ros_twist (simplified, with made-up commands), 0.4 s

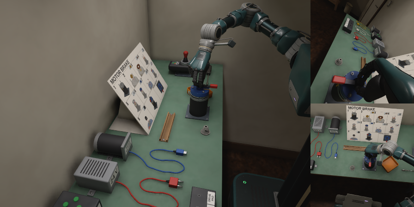R 464 -42 173, 0 0 -100, 33 94 0, 17, tips 15 30 124, 24 62 125, 6 61 125, -10 43 56, -22 42 51. Base. Camera 422 813 682, 23 -77 -59, -96 -26 -4

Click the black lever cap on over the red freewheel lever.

twist: {linear: {x: 0.000, y: 0.000, z: 0.010}, angular: {x: 0.00, y: 0.00, z: 0.00}}
gripper: {position: 0.002}
thumb: {thumb_x: -0.001, thumb_y: -0.012, thumb_z: 0.007}
index: {index_x: -0.001, index_y: 0.004, index_z: 0.002}
middle: {middle_x: 0.001, middle_y: 0.004, middle_z: 0.002}
ring: {ring_x: 0.000, ring_y: 0.000, ring_z: 0.000}
little: {little_x: 0.000, little_y: 0.000, little_z: 0.000}
cmd_vel: {linear: {x: 0.000, y: 0.000}, angular: {z: 0.000}}
